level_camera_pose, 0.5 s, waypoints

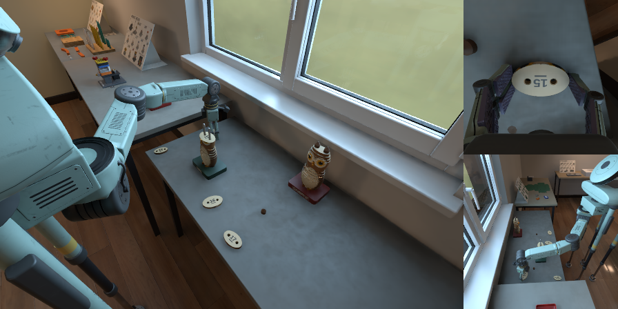R -89 682 949, 1 100 0, -21 0 98, 79. Base. Camera 697, 1 66 75, 100 -1 0
R478671487501600500479500598079 B500500500

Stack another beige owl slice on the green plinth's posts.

R478652482500600500472500596072
